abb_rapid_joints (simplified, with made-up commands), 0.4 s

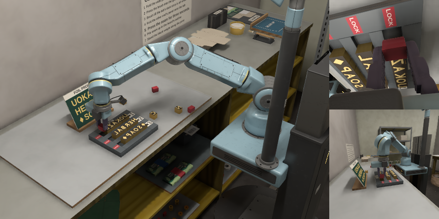R joints -31 59 44 60 -64 88 -46, 490 504 80, 0 0 -100, 100 0 0, 26. Torso joints 439. Camera -496 1366 1064, 51 -64 -57, -78 -62 0
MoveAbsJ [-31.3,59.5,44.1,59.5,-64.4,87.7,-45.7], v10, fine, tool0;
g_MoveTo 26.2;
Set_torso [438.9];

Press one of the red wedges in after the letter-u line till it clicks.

MoveAbsJ [-30.6,60.6,44.3,60.5,-63.7,85.5,-44.7], v50, fine, tool0;
g_MoveTo 0.0;
